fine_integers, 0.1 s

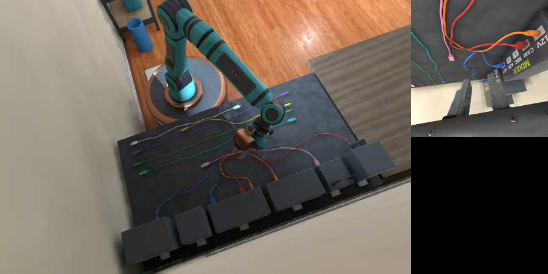R 664 363 134, 51 -57 -65, 75 66 0, 28. Camera 1003 342 1133, -38 -11 -92, -3 99 -11
66372,36275,13386,9532,21060,-4373,2790

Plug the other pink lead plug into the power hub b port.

66299,31391,14330,11526,20185,-5481,2790
